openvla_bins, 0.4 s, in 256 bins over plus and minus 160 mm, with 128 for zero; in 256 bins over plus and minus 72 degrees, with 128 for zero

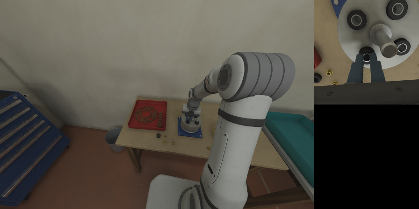R 220 107 741, 0 74 68, 95 21 -23, 11. Base. Head 10 42. Camera 703, 0 -74 -67

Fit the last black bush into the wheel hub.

128 134 133 128 128 128 26 128 128 128 128 128
